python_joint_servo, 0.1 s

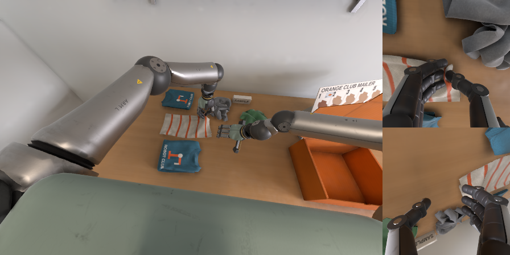R joints 83 55 -111 122 -37 -26 56, 490 -137 893, 36 36 -86, -1 93 38, 57, tips 0 -38 145, 23 37 147, 0 37 147, -23 37 147. L joints 90 -9 -125 45 -63 23 -119, 632 -11 874, 0 0 -100, 1 -100 0, 0, tips 0 7 142, 23 -7 145, 0 -11 146, -23 -7 145. Torso joints 789. Base. Head 7 57. Camera 125 7 1502, 53 7 -84, 13 -99 0
right.servo_j([1.447, 0.952, -1.945, 2.131, -0.638, -0.447, 0.984])
right.gripper.move(0.057)
right.move_thumb(0.000, -0.038, 0.145)
right.move_index(0.023, 0.037, 0.147)
right.move_middle(0.000, 0.037, 0.147)
right.move_ring(-0.023, 0.037, 0.147)
left.servo_j([1.564, -0.164, -2.181, 0.792, -1.104, 0.400, -2.073])
left.gripper.move(0.000)
left.move_thumb(0.000, 0.007, 0.142)
left.move_index(0.023, -0.007, 0.145)
left.move_middle(0.000, -0.011, 0.146)
left.move_ring(-0.023, -0.007, 0.145)
torso.move(0.789)
base.move(0.000, 0.000, 0.000)
head.move(0.129, 0.999)

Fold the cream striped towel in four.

right.gripper.move(0.058)
right.move_ring(-0.023, 0.036, 0.147)
left.servo_j([1.589, -0.147, -2.164, 0.830, -1.119, 0.397, -2.064])
left.move_thumb(0.000, 0.004, 0.141)
left.move_index(0.023, -0.006, 0.145)
left.move_middle(0.000, -0.006, 0.145)
head.move(0.130, 0.998)
